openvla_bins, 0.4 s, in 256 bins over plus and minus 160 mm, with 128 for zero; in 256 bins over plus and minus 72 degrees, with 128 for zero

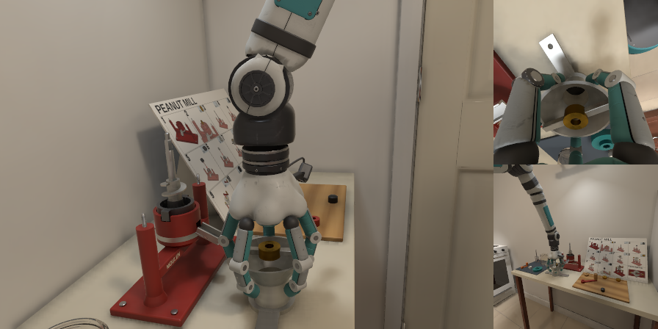R 33 149 486, 6 96 26, -4 27 -96, 66, tips 0 -41 147, 37 -12 147, 24 33 147, -24 33 147, -38 -12 147. Base. Camera 320, -6 -96 -27

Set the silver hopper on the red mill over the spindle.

128 128 127 128 128 128 93 128 127 128 123 130 128 126 125 128 128 126 128 131 129 128 128 128 128
